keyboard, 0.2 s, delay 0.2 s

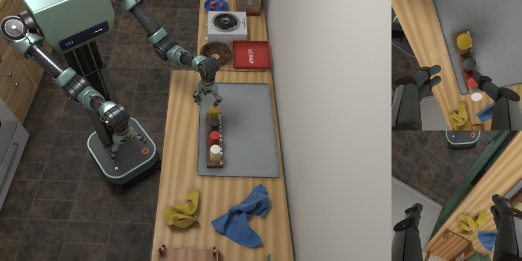R -291 1173 686, 0 100 0, 81 0 59, 126, tips 0 -75 146, 12 74 147, -12 74 147. L 40 1212 961, -1 100 0, 95 1 -33, 60, tips 0 39 145, 12 -38 147, -12 -38 147. Base. Camera 2309, -1 83 55, 100 1 0

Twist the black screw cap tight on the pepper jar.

esc
